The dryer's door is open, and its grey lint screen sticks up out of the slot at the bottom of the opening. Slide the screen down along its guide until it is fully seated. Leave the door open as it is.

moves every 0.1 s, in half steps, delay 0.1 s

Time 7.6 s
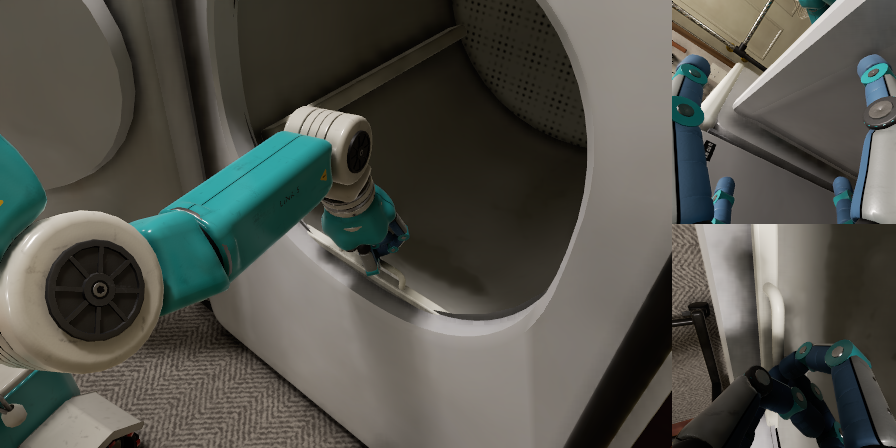C542 R513631380528593523596471502000t500524585i505500611m500508612r496500610e457570308 L377515437567507426426513434126t500573623i573500623m500427623r427500623e300561445

R496524494t500491516i504500509m500500505r497500507
R494508494t500464534i530500516m500519512r476500513
R491486493t500445535i545500515m500528512r467500513
R489460489t500447523i561500509m500534507r456500511
R487430483t500457509i539500500m500533503r455500505
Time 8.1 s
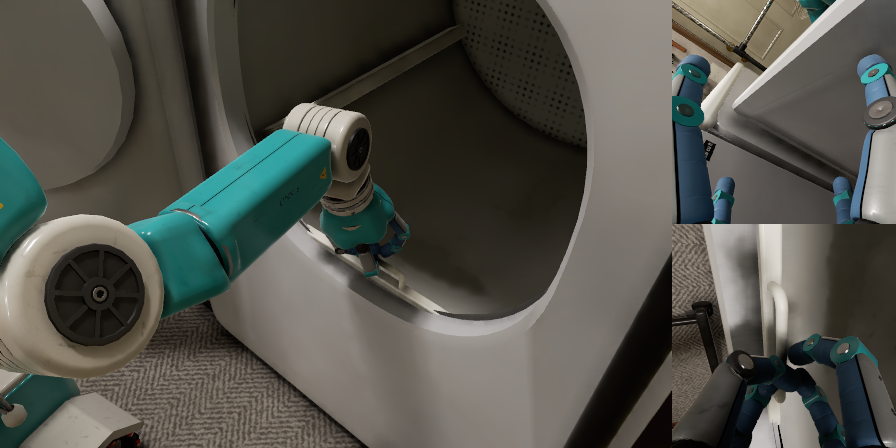C542 R512630379527594522596472502011t500496614i523500622m500521621r485500618e457570307 L377515437567507426426513434126t500573623i573500623m500427623r427500623e300561445

R472418468t500465502i523500498m500531501r465500501
R459426455t500465500i515500498m500529499r472500499
R455440449t500474500i512500500m500523499r481500499
R455454449t500484499
R463470458t500493499
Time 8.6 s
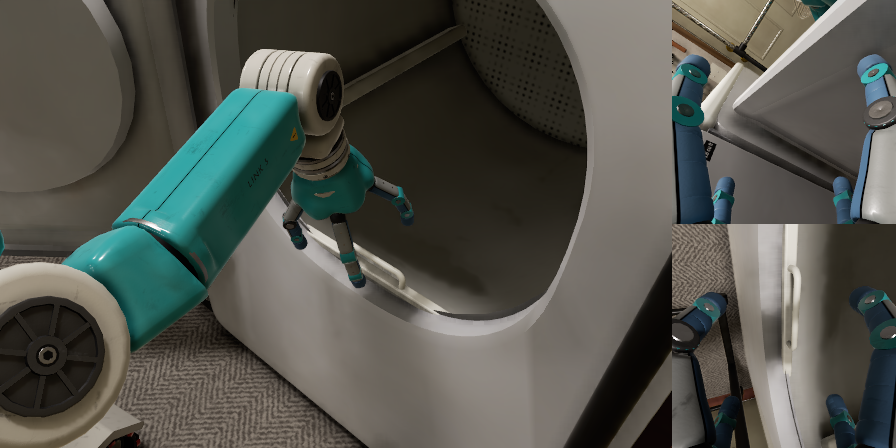C542 R504611370527594522596472502118t500434624i569500623m500566624r432500623e455567294 L377515437567507426426513434126t500573623i573500623m500427623r427500623e300561446

R476482472
R487492487
hold
hold
hold
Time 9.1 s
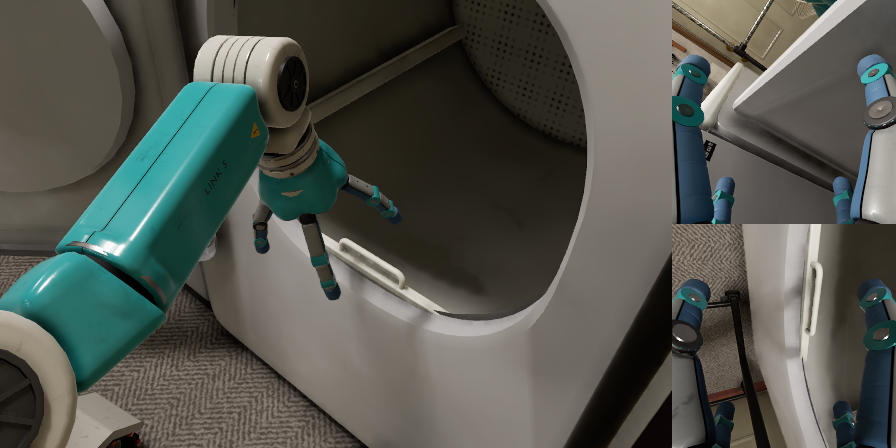C542 R498606363527594522596472502126t500427623i573500623m500573623r427500623e452566286 L377515437567507426426513434126t500573623i573500623m500427623r427500623e300561446

R500502498
hold
hold
R500502500
hold
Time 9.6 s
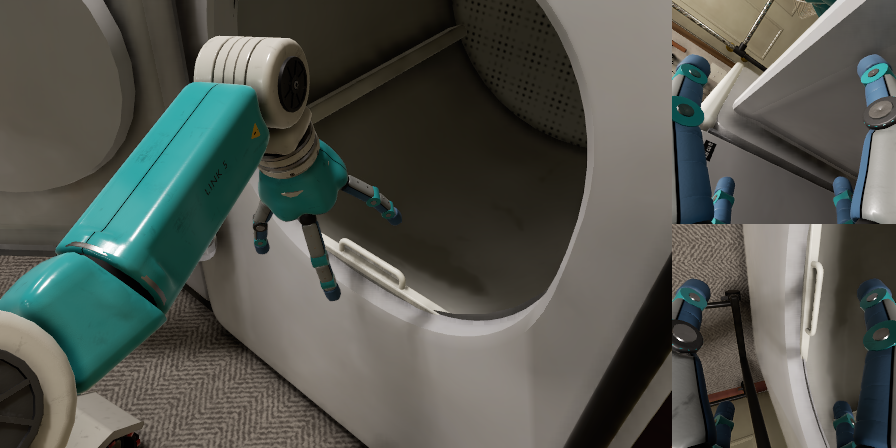C542 R498606363527594522596472502126t500427623i573500623m500573623r427500623e452566286 L377515437567507426426513434126t500573623i573500623m500427623r427500623e300561446

hold
hold
hold
hold
hold
